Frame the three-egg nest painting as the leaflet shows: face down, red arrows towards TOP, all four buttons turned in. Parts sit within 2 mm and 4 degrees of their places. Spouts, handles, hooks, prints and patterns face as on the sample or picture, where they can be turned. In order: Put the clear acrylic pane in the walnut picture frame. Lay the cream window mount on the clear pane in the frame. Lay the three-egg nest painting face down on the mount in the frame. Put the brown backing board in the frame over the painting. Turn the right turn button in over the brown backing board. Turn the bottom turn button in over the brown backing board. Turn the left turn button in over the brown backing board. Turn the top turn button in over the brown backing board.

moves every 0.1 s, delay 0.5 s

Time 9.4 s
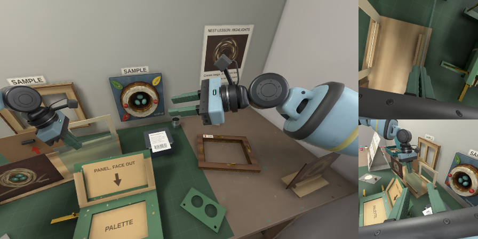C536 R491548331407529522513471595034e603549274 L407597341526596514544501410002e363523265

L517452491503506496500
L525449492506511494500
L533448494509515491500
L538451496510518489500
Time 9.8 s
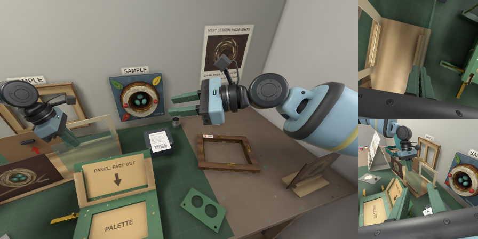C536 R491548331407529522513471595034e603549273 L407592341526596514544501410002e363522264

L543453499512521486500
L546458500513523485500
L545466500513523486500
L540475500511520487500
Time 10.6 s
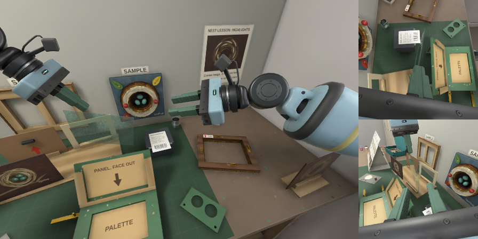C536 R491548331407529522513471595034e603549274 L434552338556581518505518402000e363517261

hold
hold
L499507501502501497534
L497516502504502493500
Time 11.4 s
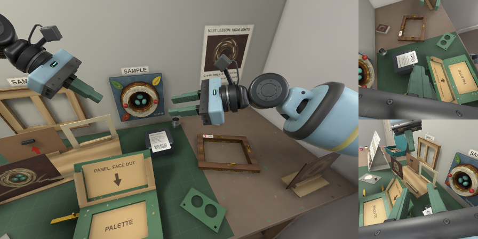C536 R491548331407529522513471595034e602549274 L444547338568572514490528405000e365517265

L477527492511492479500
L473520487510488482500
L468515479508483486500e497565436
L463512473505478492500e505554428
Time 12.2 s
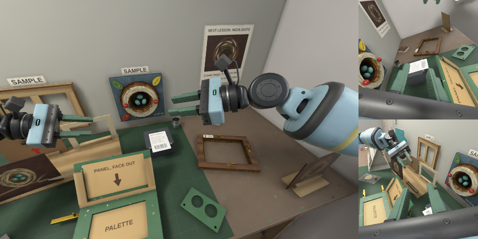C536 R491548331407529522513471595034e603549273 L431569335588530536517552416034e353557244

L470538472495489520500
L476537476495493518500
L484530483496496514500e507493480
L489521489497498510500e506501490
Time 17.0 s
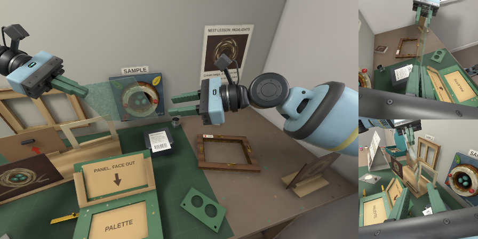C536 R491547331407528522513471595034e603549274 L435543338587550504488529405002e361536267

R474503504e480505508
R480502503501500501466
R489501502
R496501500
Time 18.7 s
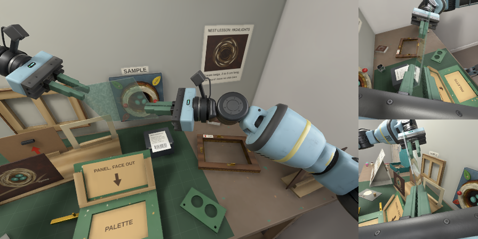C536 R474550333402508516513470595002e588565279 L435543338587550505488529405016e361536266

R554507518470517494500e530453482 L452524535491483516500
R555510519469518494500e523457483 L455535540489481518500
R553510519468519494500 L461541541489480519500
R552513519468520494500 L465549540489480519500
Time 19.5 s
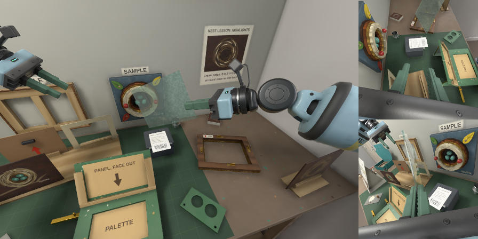C536 R504553342413533536543518588002e609541269 L407549353569570516509514401034e364532270

R544528513469519494500e481496514 L494528508496492507500
R536531511472517494500 L498514503
R528535508476514495500 L499505501500499502500
R517532505484510496500
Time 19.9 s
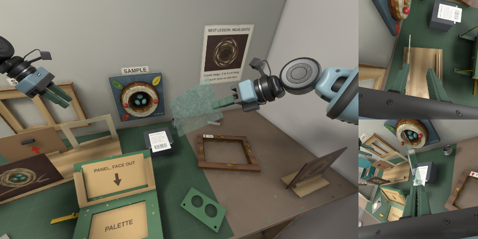C536 R526559350428560536568548556002e609529266 L393570368543588519534504406034e372530281

R508524502491506498500
R502512500497502499500
L500499499
hold
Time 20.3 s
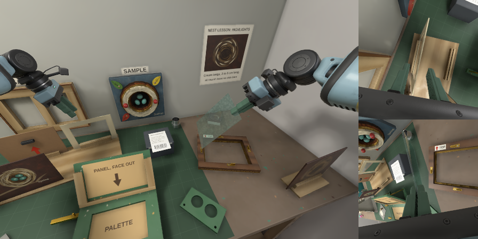C536 R545570356443579521582556510002e602527271 L390582372531594518545502411034e375532286

hold
hold
hold
R500499500
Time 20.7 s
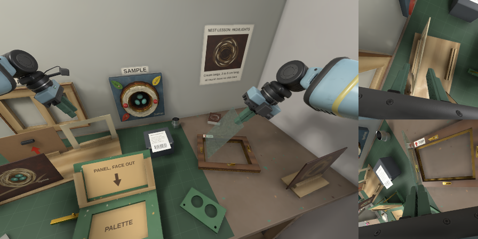C536 R550581357448584513584553492002e597531275 L390583373530594518545503411034e375531286

R500498500
hold
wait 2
R499504501 L500502500
R498508502 L500505500
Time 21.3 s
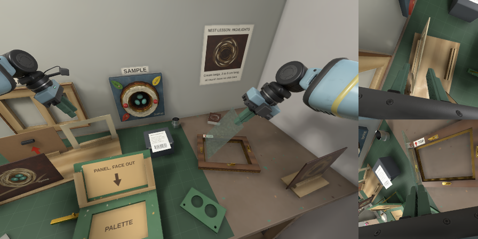C536 R549581357448584513584553493002e597532275 L390582373530594518545503411034e375531285

R498509503 L499508500
R498508502500501501500 L499510500
R498508501 L499512499499500499500
R499507501 L499513499
R499504502 L499512500
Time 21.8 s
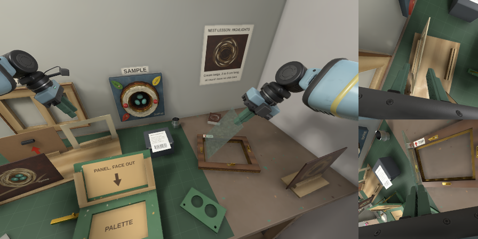C536 R549581357448584513584553493002e597532275 L390583373530594518545503411034e375532286

R499502502e496498502 L499512500
R499504499502500499500 L500513500
R499507496504500499500 L500512500
R499509495504500500500 L500512500
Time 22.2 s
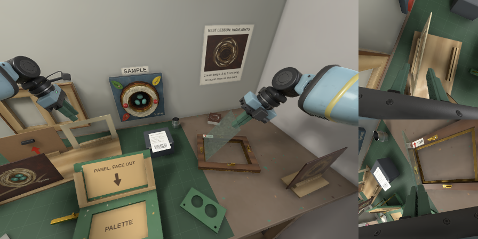C536 R548585358448584513584554492002e596534276 L389588372531594517545502411034e375533286

R498507496503500501500 L500510501
R497504498 L500508501
R497501499500500500530 L500507500500500500466
hold
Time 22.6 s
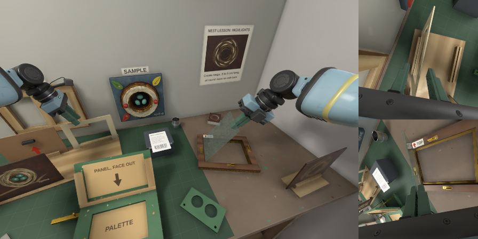C536 R548588358448584515584553493002e596534276 L389593373531594517545502411034e375535286

hold
hold
R501501500 L500498500
R505504500 L500491500
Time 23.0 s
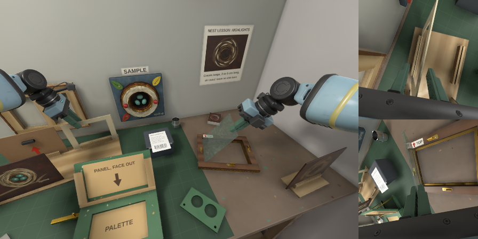C536 R547590357448583518584554495002e600535274 L389597373531594517545502411032e375537287

R511507499 L500481499e498498497
R518512499 L502468495e495492493
R521517498 L504458491500501500500
R522519498 L509447488501502499500
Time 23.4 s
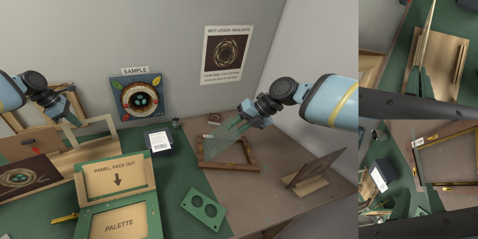C536 R547590357448583518584554495032e599535274 L389598373530594517545502411002e375537287

R521522498 L514444484501503499500
R520523498 L518444480502505497500
R517523499e503510498 L523448478503507496500
R515525499 L530451477505510494500
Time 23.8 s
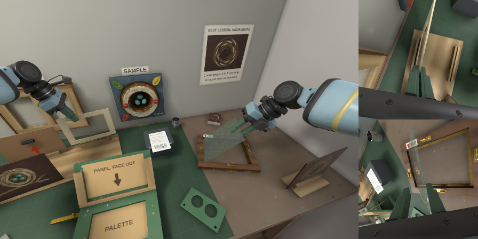C536 R552594357448583518584554495032e601537274 L390587371531594518545502411002e374535285

R512526499 L537456476506513492500
R509528499 L544464473508515490500
R507526499 L550472471509518489500
R503519499 L554484470510521487500
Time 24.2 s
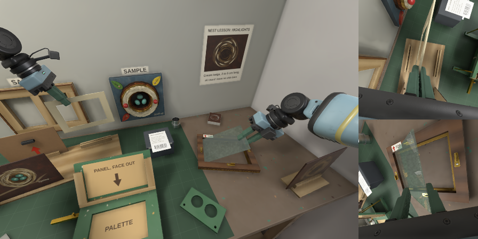C536 R561603356448583518584554495032e605543272 L396564364534592518540503408002e371527279

R501511500 L555494471511521486500e491514492
R503505500 L552504473510520487500e492517494
R505501500 L545511476509517489500
R508498500 L533512483506513491500
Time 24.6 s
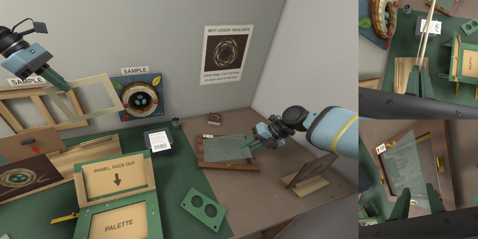C536 R565613356448583518584554495032e605549272 L410548355546586520525509404002e367525273

R509496499500500500503 L521511489504508494500
R508489499501499500500 L510507494502504497500
R504479499502498500500
R499465497506495500500e513478490
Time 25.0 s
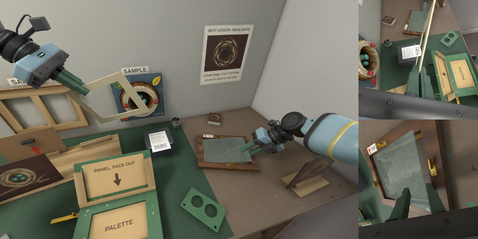C536 R567619356448583518584554495032e605552272 L436544342568572515496524403002e364529270

R493455495511492501500e519474485
R483448492516488502500e522475480
R472447489520485502500e521480479
R463447488522483502500e517484481
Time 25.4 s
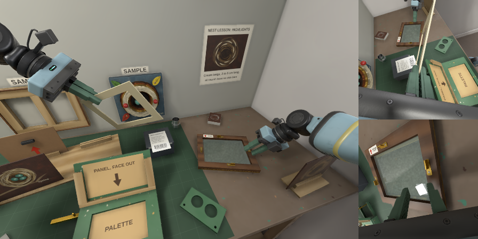C536 R570616355447583518584554496035e606552271 L444548337574566511488530405002e363532269

R458451486523482503500e513489485
R453456485523482503500
R450456485524482503500
R448461484524482503500
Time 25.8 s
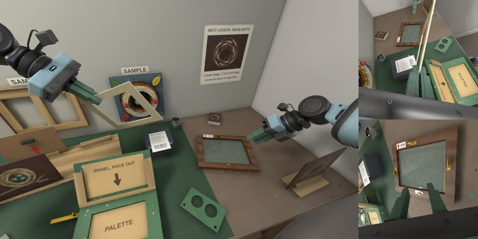C536 R565596352443578526582554518035e613542265 L444548337574566511488529405002e363532269

R447463483525482503500e499500501
R445465483525481503500e493500508
R444467483525481503500
R442470483525481503500
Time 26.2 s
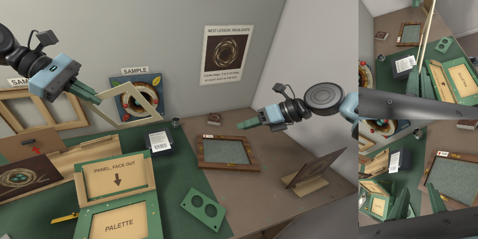C536 R550578347434567534573546551035e619537259 L444548338574566511488529405002e363532269

R442471484526481503500
R445477486524481502500e478512521
R449482487523483502500e474513522
R461489492518486502500e478516517
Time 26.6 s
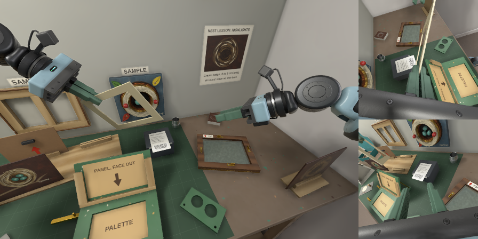C536 R524560339420549535550520585035e618536260 L444548337574566511488529405002e363532269

R474496497513490502500e482516513
R489500500507495501500
R497500500
hold
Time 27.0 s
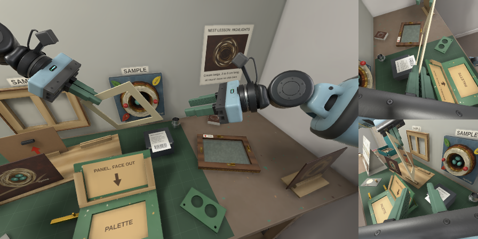C536 R503549332411535528526491596035e610540268 L444548337574566511488529405002e363532269

hold
hold
hold
hold
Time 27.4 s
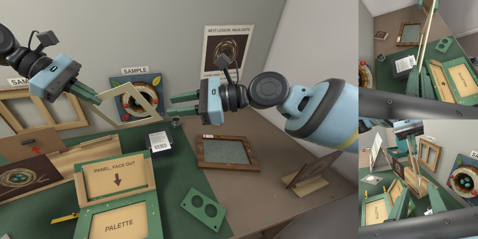C536 R490547330406528520512471595035e603546273 L444548338574566511488529405002e363532269

R500501500
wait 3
R492503501500500501500
R483507502500500502500
R475509504500500502500
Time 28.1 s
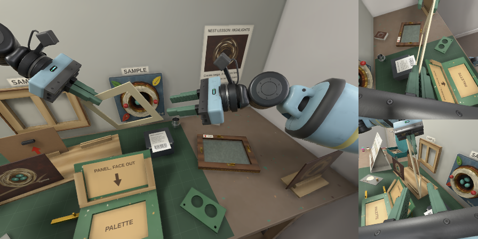C536 R490547330406528521512471595035e603546273 L444548338574566511488529405002e363532269

R473509505
R474509505e481499510
R479507504500500500465e484498508
R488503503
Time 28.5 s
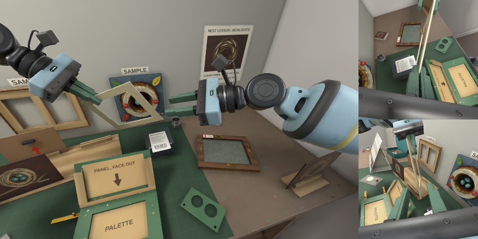C536 R488548330406527521513471595035e602547274 L444548338574566511488529405002e363532269

hold
hold
hold
hold
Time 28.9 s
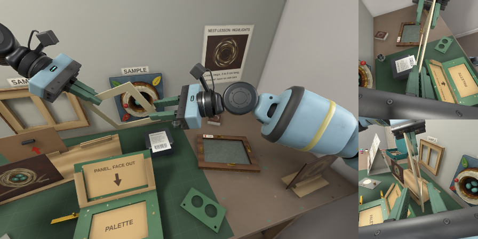C536 R477552332406526520513472595035e594549278 L444548338574566511488529405002e363532269

L500500500500500500514
hold
hold
hold
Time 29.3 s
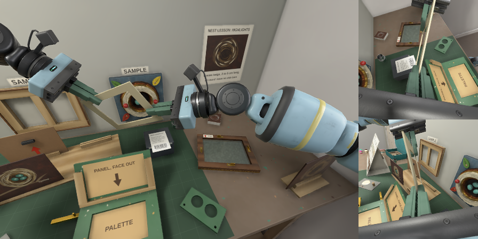C536 R475552333406526520513472595002e591548279 L444548337574566511488529405002e363532269

R502500500 L499499500500500500518
R509499500497502500500 L492495499500499501500
R520498502493505499500 L483491498499498502500
R535498507485511498500 L467489495497496506500
R548501512478516498500e529469482 L453492492495492511500
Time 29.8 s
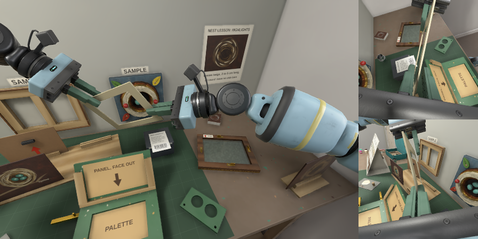C536 R475552333406526520513472595002e592548279 L444548337574566511488529405016e363532269

R558505518471521497500e528464479 L442502489493488516500
R562509522467523496500e521465480 L436513488491486520500
R560512524466524496500e512470485 L436522487490484523500
R559515524465525496500e505475490 L437529487489483524500
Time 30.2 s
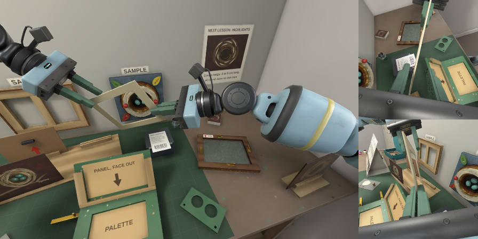C536 R480552333407527523516476596002e595546278 L440546337573568512489529405034e362532268

R558520523465525496500e500480494 L440534487488483524500
R556520522466524496500 L443535487489483524500
R554527520466524496500 L446540486489483525500
R551531519466524496500 L450541487489483525500
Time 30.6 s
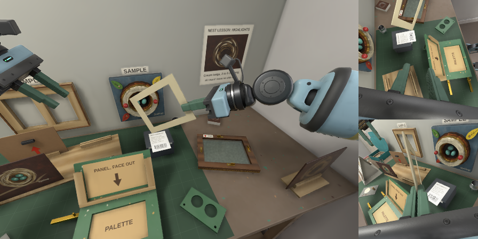C536 R503554341417544534543513589002e606533270 L417546333555582514499518402034e359534261

R542537516469522496500 L458541488489484523500
R532540512474518496500 L466539490491486520500
R520535507483512497500 L477533493493490515500
R509526503491507498500 L488524496496493510500
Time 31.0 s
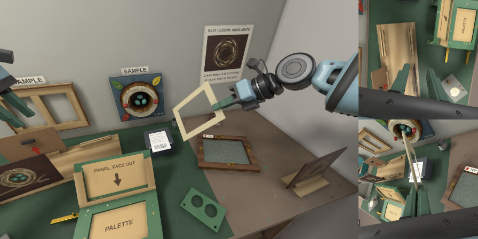C536 R525560349431564534569544558002e606524268 L394557327525596510518506402034e356538256

R503514501497503499500 L496512498498497505500
R501505500499501500500 L499503499499499502500
R500500500
hold
